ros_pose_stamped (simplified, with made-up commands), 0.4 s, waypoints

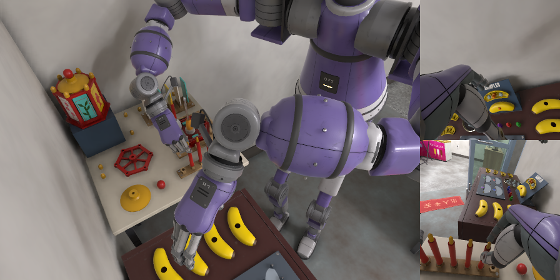R 358 -285 924, -27 21 -94, 60 80 0, 11, tips 15 29 124, 15 65 126, 6 44 74, -10 40 66. L 605 -7 1114, 0 0 -100, -100 0 0, 96, tips 15 12 123, 21 -106 124, 4 -106 125, -13 -107 122. Base. Camera 759 192 1632, -48 -46 -75, -61 79 -8
right_pose: {position: {x: 0.3585, y: -0.2852, z: 0.9244}, orientation: {x: -0.313, y: -0.934, z: -0.056, w: 0.166}}
right_gripper: {position: 0.0106}
right_thumb: {thumb_x: 0.0150, thumb_y: 0.0288, thumb_z: 0.1243}
right_index: {index_x: 0.0154, index_y: 0.0653, index_z: 0.1256}
right_middle: {middle_x: 0.0062, middle_y: 0.0436, middle_z: 0.0739}
right_ring: {ring_x: -0.0101, ring_y: 0.0403, ring_z: 0.0657}
left_pose: {position: {x: 0.6046, y: -0.0073, z: 1.1140}, orientation: {x: -0.708, y: 0.707, z: 0.000, w: 0.000}}
left_gripper: {position: 0.0960}
left_thumb: {thumb_x: 0.0150, thumb_y: 0.0120, thumb_z: 0.1231}
left_index: {index_x: 0.0211, index_y: -0.1057, index_z: 0.1242}
left_middle: {middle_x: 0.0039, middle_y: -0.1062, middle_z: 0.1253}
left_ring: {ring_x: -0.0126, ring_y: -0.1069, ring_z: 0.1215}
base: {forward: 0.0000, left: 0.0000, turn_left: 0.000}

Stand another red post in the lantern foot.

right_pose: {position: {x: 0.3591, y: -0.2853, z: 0.9119}, orientation: {x: -0.314, y: -0.934, z: -0.057, w: 0.163}}
right_thumb: {thumb_x: 0.0151, thumb_y: 0.0285, thumb_z: 0.1243}
right_index: {index_x: 0.0151, index_y: 0.0644, index_z: 0.1256}
right_middle: {middle_x: 0.0060, middle_y: 0.0432, middle_z: 0.0734}
right_ring: {ring_x: -0.0101, ring_y: 0.0403, ring_z: 0.0658}
left_pose: {position: {x: 0.6050, y: -0.0071, z: 1.1134}, orientation: {x: -0.708, y: 0.707, z: 0.000, w: 0.000}}
